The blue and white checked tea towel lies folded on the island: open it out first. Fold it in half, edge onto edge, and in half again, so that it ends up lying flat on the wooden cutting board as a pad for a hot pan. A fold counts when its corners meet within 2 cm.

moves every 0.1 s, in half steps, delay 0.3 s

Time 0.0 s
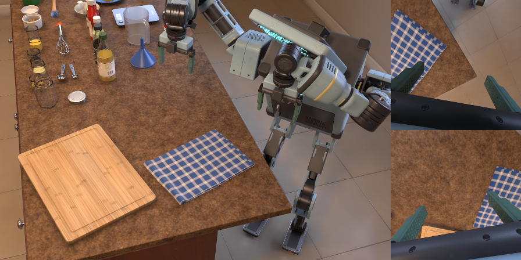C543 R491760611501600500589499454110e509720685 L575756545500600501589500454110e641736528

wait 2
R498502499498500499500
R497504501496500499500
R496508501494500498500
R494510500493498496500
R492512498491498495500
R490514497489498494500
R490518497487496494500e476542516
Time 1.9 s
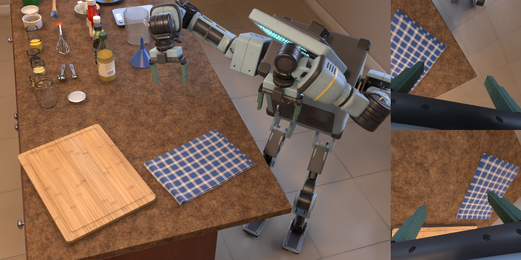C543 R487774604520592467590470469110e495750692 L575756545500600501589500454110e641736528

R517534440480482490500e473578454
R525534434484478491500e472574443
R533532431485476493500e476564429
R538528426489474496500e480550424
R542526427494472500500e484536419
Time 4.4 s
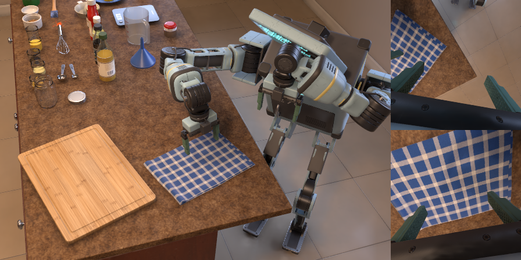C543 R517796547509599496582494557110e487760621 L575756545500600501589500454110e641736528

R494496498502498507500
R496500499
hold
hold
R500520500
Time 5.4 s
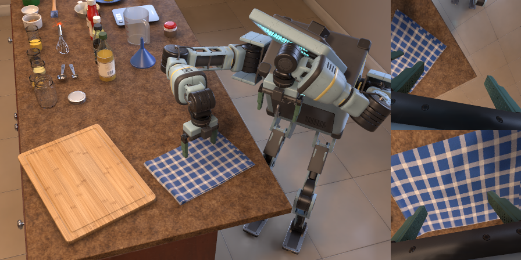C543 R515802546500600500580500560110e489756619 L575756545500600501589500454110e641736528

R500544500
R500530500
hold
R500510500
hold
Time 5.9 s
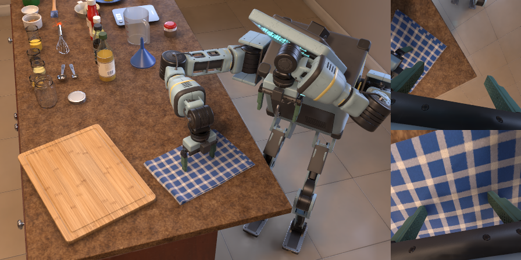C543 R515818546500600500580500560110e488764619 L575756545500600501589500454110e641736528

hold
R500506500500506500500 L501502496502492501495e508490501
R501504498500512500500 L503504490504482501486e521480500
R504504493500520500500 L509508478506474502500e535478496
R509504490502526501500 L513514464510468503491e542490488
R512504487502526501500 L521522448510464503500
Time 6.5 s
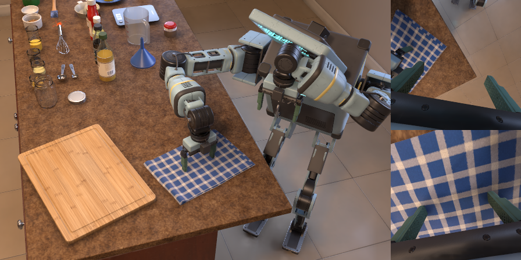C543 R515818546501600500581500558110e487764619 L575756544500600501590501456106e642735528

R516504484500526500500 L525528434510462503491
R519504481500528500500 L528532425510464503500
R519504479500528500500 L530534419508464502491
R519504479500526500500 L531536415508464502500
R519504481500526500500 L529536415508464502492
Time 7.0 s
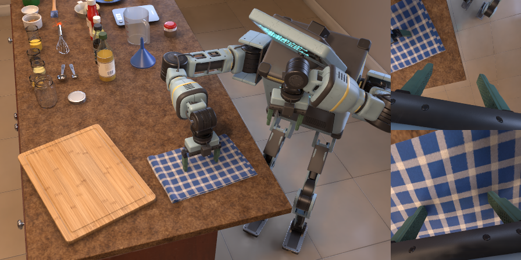C543 R517818544500600500592500540110e489764616 L579761533496600508599505486078e653735524

R518504483500528500500e511494485 L526534418508464502500
R515504486500528500500e509494486 L522534423508464502500
R512504489500526500500e507496490 L517530432510464503500
R509504490500526500500 L513528439510464503500
R507504490500528500500 L510526442508464502500
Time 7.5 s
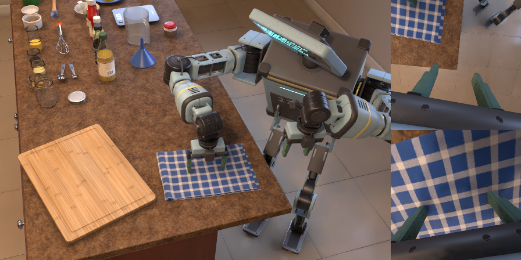C543 R522818539500600500599500516110e492763611 L588771511490599514598507521061e664743517

R507504492500528500500 L510526442508464502500
R507504492500526500500 L510528442508464502500
R507504492500526500500 L509528440508464502500
R508504494500528500500 L506528441507464504500e505508497
R508504494500528500500 L506528441507464504500e499510496
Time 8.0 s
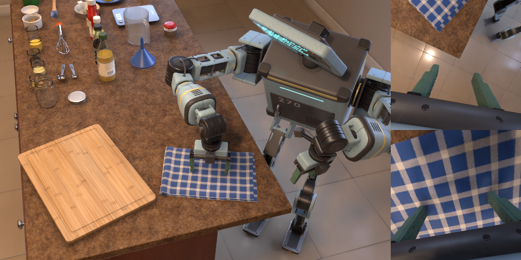C543 R524818536500600500600500491110e494762608 L592779494482597517584506553061e668749515

R506504495500528500500 L506526441508464502500
R504504495500526500500 L504528442508466502500
R504504495500522500500 L501524450506470502500
R506500495500518500493 L501518463506476502500
R510484495 L500510479
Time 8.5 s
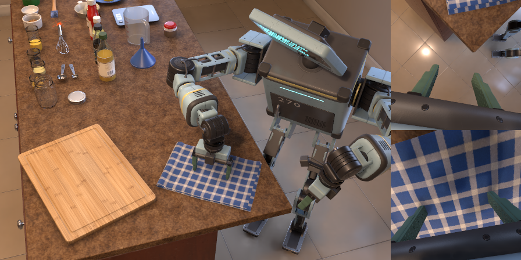C543 R526818535500600500594500467110e495762606 L594786478474595517561503579061e668753513

R518468489500504500490e516476484 L500504494500496500500
R539466475500502500482
R558474462500502500477
R566486452
R565492447500500500487
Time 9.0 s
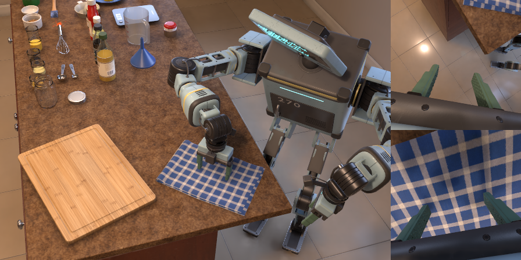C543 R529815533500600500589500455094e497760604 L595790469470594516546500589061e665756513

R564496445e562494442
R561498446500502500494
R551498453
R539500464
R519500479
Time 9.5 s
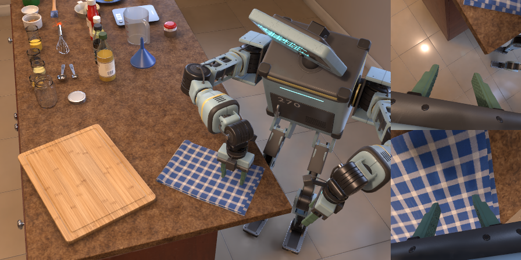C543 R546811520500600500589500455058e511757589 L595790469470594516546500589061e665756513

hold
hold
hold
R496512505503496505500
R495524509505494510500
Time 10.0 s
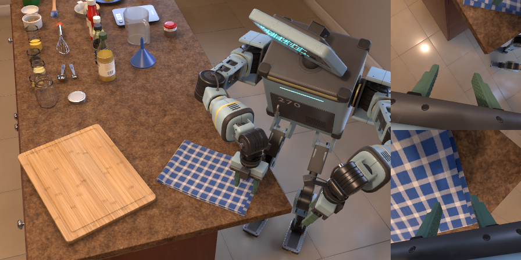C543 R554811512500600500589500454052e521758582 L595790469470594516546500589061e665756513

R496528507503496509500
R499526502503498505500
R500524500501498503500
R500520500
hold
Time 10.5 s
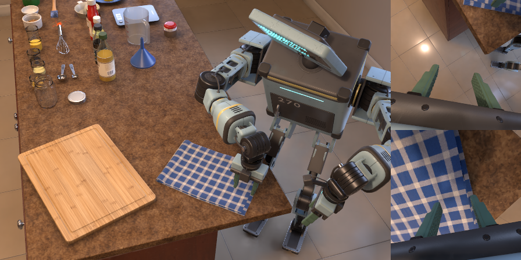C543 R554814513495600502590506456052e521759582 L595790469470594516546500589061e665756513

R497506501
hold
hold
R498504499498500493500
R497502501494500486492e475502513
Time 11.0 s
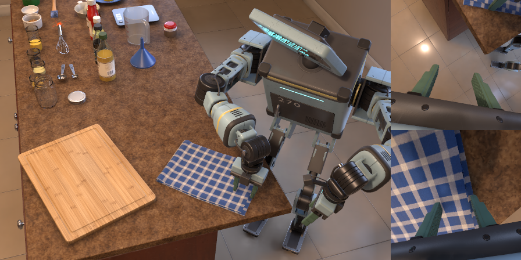C543 R554818513494600502590507457052e521761581 L595790469470594516546500589061e665756513

R495500503
R492500504499500497490
R494500505500500500490
R491500503500500500490
R488500505500500500490
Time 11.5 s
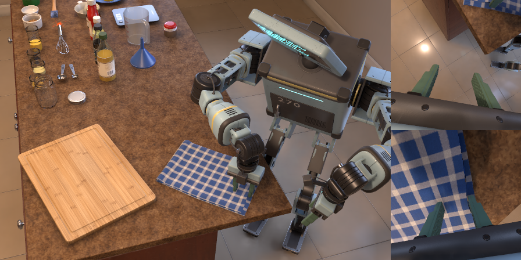C543 R553818514500600500590500457042e518761583 L595790469470594516546500589061e665756513

R488502505500500500490
R490500505500500500490
R490500505500500500490
R487502507500500500491
R488504505500500500493
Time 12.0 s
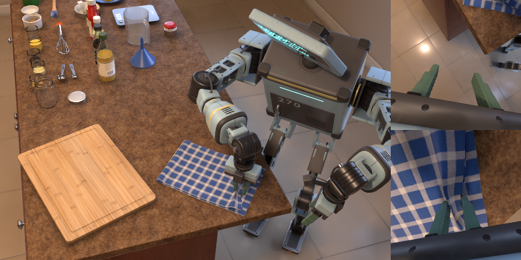C543 R550818515500600500590500457018e516762585 L595790469470594516546500589061e665756513

R491506503500500500494
R495506503
R495496503
R495484503
R492466504
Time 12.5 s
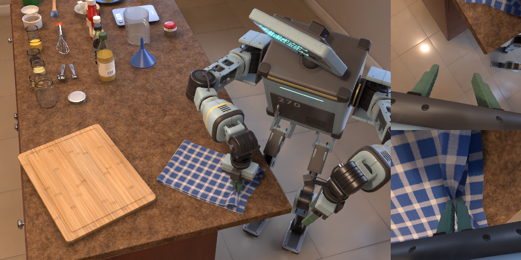C543 R548817516501600499590499457006e514761586 L595790469470594516546500589061e665756513

R490458505 L500498500
R492472504
hold
hold
hold
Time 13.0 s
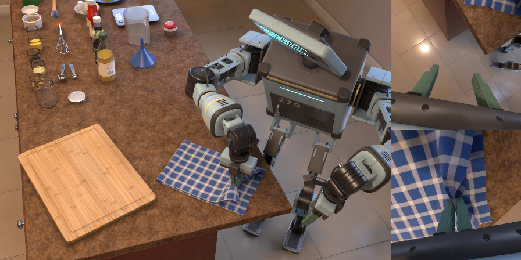C543 R546810517500600499590499457006e513759588 L595790469470594516546500589061e665756513

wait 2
R482484509e490486512
R462466520e480474523
R442452532e468474534
R429450538502500501500
R422450540
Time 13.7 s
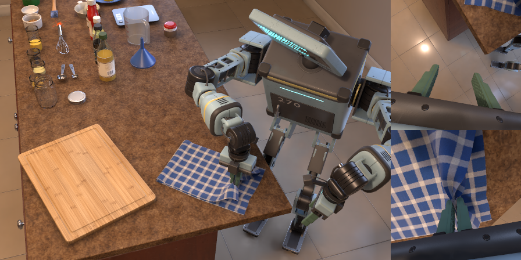C543 R544809518500600499590499457006e512757589 L595790469470594516546500589061e665756513

R420458542
R417462543
R415468544e466486554
R414476546
R414478546
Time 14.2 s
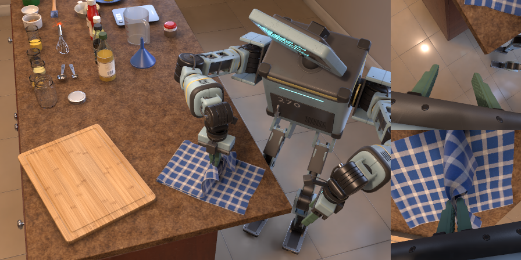C543 R525796527500600500590500457006e502752601 L595790469470594516546500589061e665756513

R412482546
R410484545
R410488547499500502500e478500550
R411492547497500503500e478502550
R411496547490500505500e476506557
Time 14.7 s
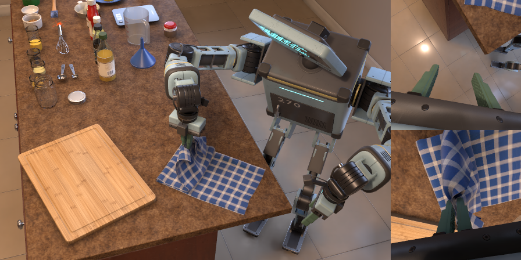C543 R501789540500600500590500457006e493751615 L595790469470594516546500589061e665756513

R410500547485500508500
R410498547484500510500
R410498545484502510500
R412502546490500505500
R411504547495500503500e493508536
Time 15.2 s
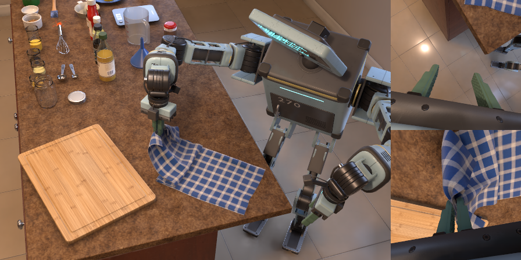C543 R476787552497600493590500457006e486753631 L595790469470594516546500589061e665756513

R410510545e498504527
R415514544
R427514540
R445510529
R470506516
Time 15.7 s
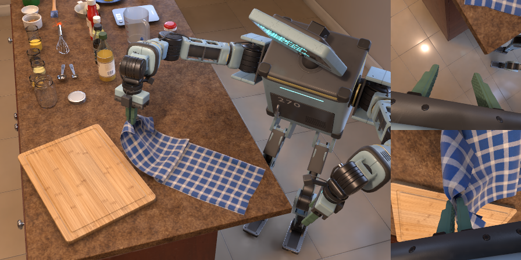C543 R451788564492598484590500457006e483756642 L595790469470594516546500589061e665756513

hold
hold
R501500498
hold
hold
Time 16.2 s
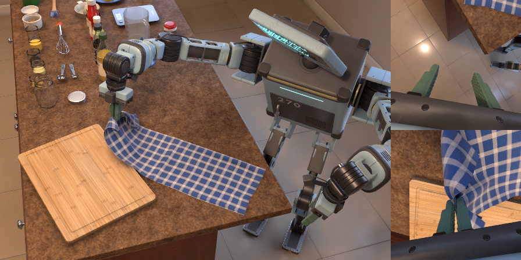C543 R439790571492599485590500457006e482758643 L595790469470594516546500589061e665756513

hold
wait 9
R487508507491500495500
R475518513484498491500
R464530520478498485500
R462538520472498483500
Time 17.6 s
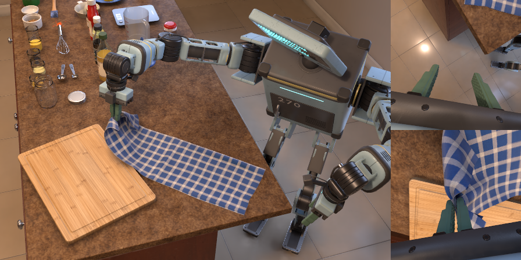C543 R439790571492598485590501457006e482758642 L595790469470594516546500589061e665756513

R465538516470496482500
R472538516472496483500 L497500501500500500497
R477540514474498483500 L487502508501500503500
R477540512475498486500 L473504519
R483534507480500490500 L460508527503500505500
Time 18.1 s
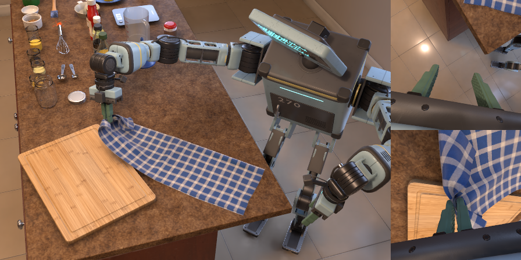C543 R430798575506593464590479461006e481764647 L595790469470594516546500589061e665756513

R488526505488500492506 L452510533503498505496
R492514504493498496500 L449514534503498505500
R495502503499500502517 L447516534503498505497
R492500506508504515500 L449516534504498508500
R485502508514506528506 L451516535504498508500
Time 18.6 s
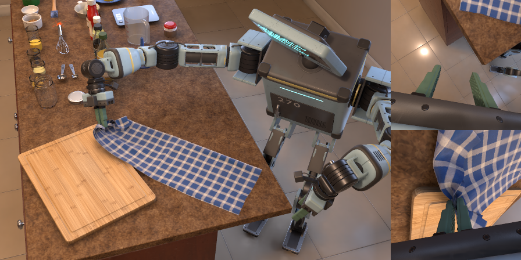C543 R425808578518583447586461468009e480771648 L587792475467593517545500589054e663757513

R480504510519506533500e499488535 L451518535502498507500
R473506512520506536500e501486530 L450520532503498505495
R468504515520506538500 L450520532505498506500
R465502518520506538500 L452522533503500505500
R465500518518506535500 L454524532501500504500
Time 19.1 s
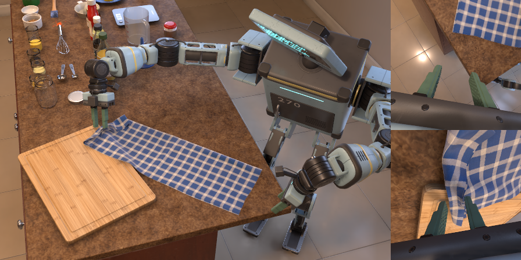C543 R422809579502588453591479464032e480770653 L572796484461590519544500590051e659760513

R468492515514506528500 L454524532
R480478510508504515500 L454528532e468502509
R492464504503502505512 L455530530e465504510
R510452495 L465524525
R522452490 L475524519
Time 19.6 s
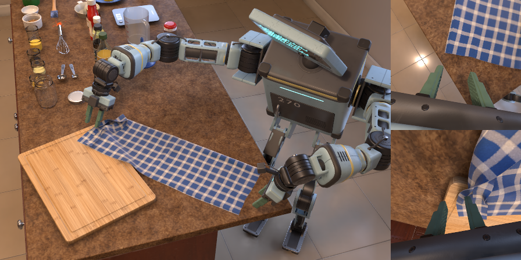C543 R413808584470590469589515458032e481768658 L559802493458588520543500590046e652764515

R518466491 L484510510
R505488497
hold
hold
hold
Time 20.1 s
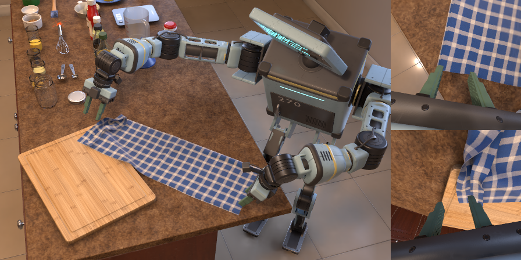C543 R415798583468590470589518457044e481765657 L551809499458588520543500590046e645766517

hold
R512500495504484501507
R523502493509468505518
R535502490513456506500
R542504488515446505515
R543504489517442505500
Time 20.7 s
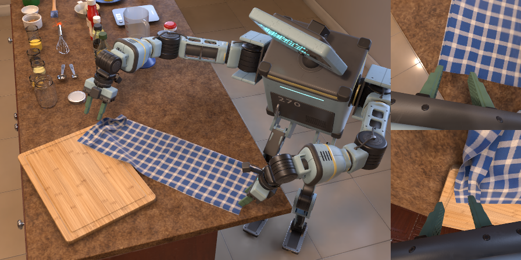C543 R416797582470590469592519465050e481765657 L550809499458588520543500590046e645766517

R543506491517442507510
R543506491517442507500
R542508492517442507509
R544510493517442505500e503494499
R547514496517442505509
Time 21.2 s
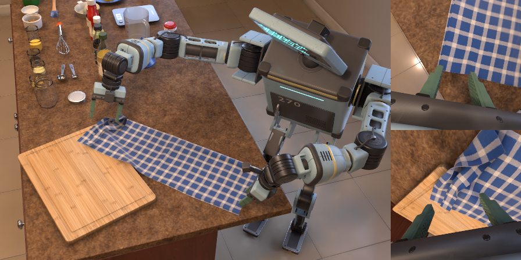C543 R428799579479593470595527518083e481766659 L550809499458588520543500590046e645766517

R549516497517442507500
R545520497517442507509
R534526498517442505500
R523532499515446505500
R511546499510468503500
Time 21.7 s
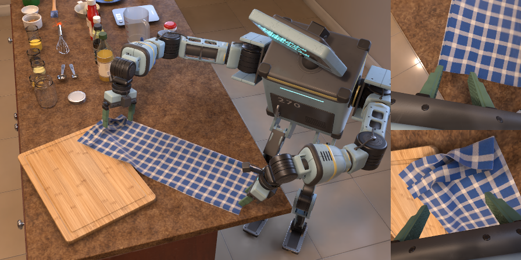C543 R440802578488596476568525569107e481766659 L551808499458588520543500590046e645766516

R503554499504490501500
R499544502
R500526500
R500510500
hold
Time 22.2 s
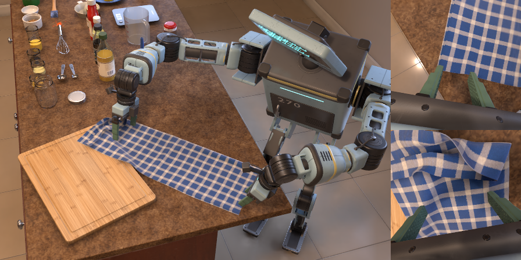C543 R445814578491598482542520589110e481768658 L550809499458588520543500590046e645766516

hold
R498500499
R493494502497500501500
R483494507e503492503
R470496514
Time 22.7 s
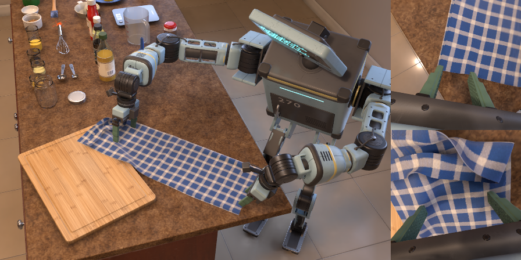C543 R445815578492598483542519589110e481769658 L551809499458588520543500590046e645766516

R460498521
R452502525
R445502527503500499500
R443502528
R443500528
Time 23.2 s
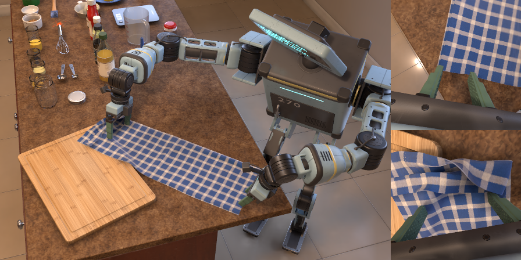C543 R437814582491598482542520589110e481768659 L551809499458588520543500590046e645766516

R443500528
R445500527
R447500527
R457498522
R466492514503502503490
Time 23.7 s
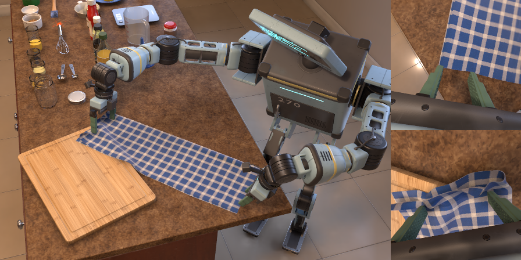C543 R422814589492598483542519589110e480769654 L550809499458588520543500590046e645766516

R478470497514502515490e505476470
R488448477527504527490
R495442456533504536474
R493454441532504537461
R493474431533504536500
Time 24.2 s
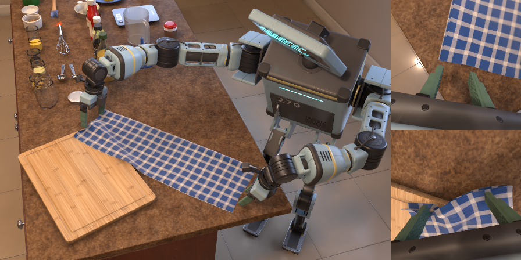C543 R412810592485598490542516590095e481766646 L550809499458588520543500590046e645766516

R493490429531506535479
R497504438526504529500
R498510453520502523500
R498510474510502514500
hold
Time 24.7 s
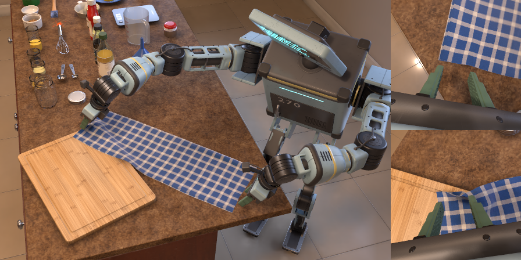C543 R411802575453586519542503591046e486761626 L550809499458588520543500590046e645766516

R500500500502500501500
hold
hold
hold
hold
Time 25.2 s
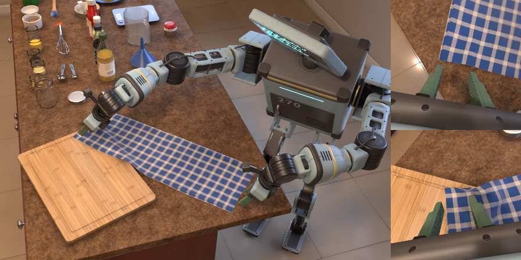C543 R411803570447581526543500590046e489763615 L551808499458588520543500590046e645766516

hold
R499500504
hold
hold
hold
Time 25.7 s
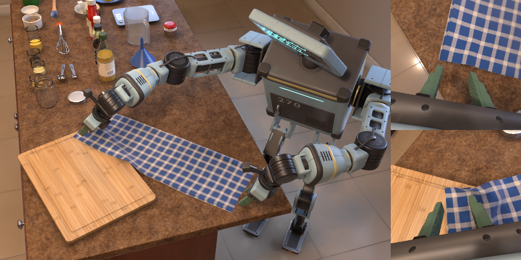C543 R411803570447581526543500590046e490763615 L551809499458588520543500590046e645766516

hold
R497512501498492499500 L479504508
R494522505499486497500 L459510516500504500500
R491530508499486497500 L449526522500506500500
R495532503499486497500 L455542517500506500500
R497528501 L474542509
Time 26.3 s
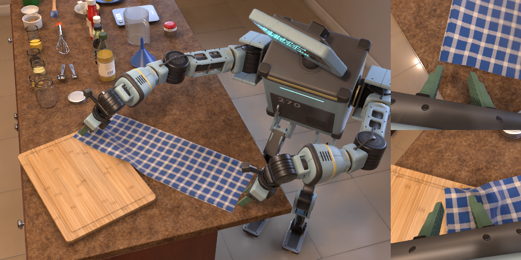C543 R410804570446581524541500591046e488763618 L549809499457588520543500590046e643766517

R500524500e498502506 L493530502
R502514501 L501516498
hold
L500504500
R498504499
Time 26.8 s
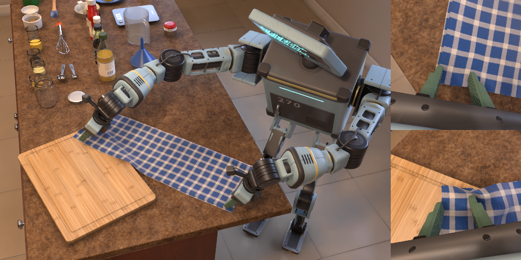C543 R409812571446582519532500595046e486765623 L540818503459588522546500589046e633771522

hold
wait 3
R500502500500500500493 L500502500500500500493
R499502504 L501502503
R500502506500500500490 L503502505501500498490
R501502509 L505502506501500498492
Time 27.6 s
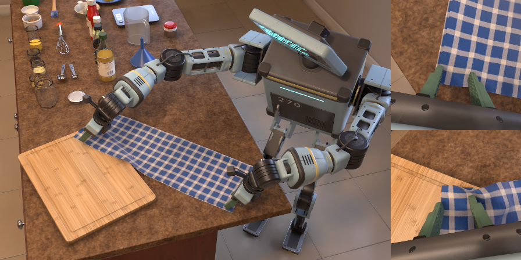C543 R409812571445582518533500595046e486765623 L540818503458588522546500589046e634771522

R503502511503500499490 L506502508500500500490
R503502511 L506502508500500500490
R503502509500500500497 L506502508
L503502505
R499502504
